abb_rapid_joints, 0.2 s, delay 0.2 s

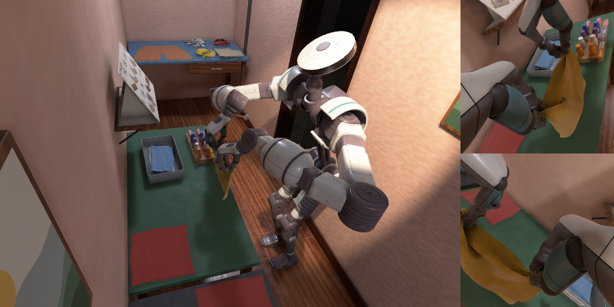R joints 84 37 -58 135 47 -103 66, 558 -26 277, -1 0 -100, 98 21 -1, 0, tips 18 38 152, 28 56 153, 5 58 153. L joints 115 66 -93 135 75 -56 28, 543 140 275, 1 0 -100, -70 71 0, 0, tips 22 -44 154, 32 -64 155, 6 -62 153. Torso joints 495. Base. Camera 861 1038 1110, -27 -74 -62, -96 29 7
T_ROB_R: MoveAbsJ [83.7,36.8,-58.2,134.7,47.1,-103.2,65.7], vmax, fine, tool0;
T_ROB_R: g_MoveTo 0.0;
T_ROB_R: Set_thumb [18.1,37.7,152.4];
T_ROB_R: Set_index [27.9,56.3,152.6];
T_ROB_R: Set_middle [5.4,57.5,153.2];
T_ROB_L: MoveAbsJ [115.2,66.1,-92.6,134.6,75.0,-56.1,28.4], vmax, fine, tool0;
T_ROB_L: g_MoveTo 0.0;
T_ROB_L: Set_thumb [22.4,-44.0,154.2];
T_ROB_L: Set_index [31.6,-63.5,155.2];
T_ROB_L: Set_middle [6.2,-62.3,153.4];
Set_torso [495.4];
Set_base [0.0,0.0,0.0];

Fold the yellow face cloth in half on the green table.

T_ROB_R: MoveAbsJ [83.7,36.7,-58.1,134.5,47.4,-103.4,65.9], vmax, fine, tool0;
T_ROB_R: Set_thumb [24.7,65.9,143.1];
T_ROB_R: Set_index [28.8,41.0,145.7];
T_ROB_R: Set_middle [6.8,51.3,149.5];
T_ROB_L: Set_thumb [25.1,-78.0,140.1];
T_ROB_L: Set_index [28.1,-41.2,145.7];
T_ROB_L: Set_middle [6.9,-55.1,149.7];
Set_base [0.0,0.1,0.0];
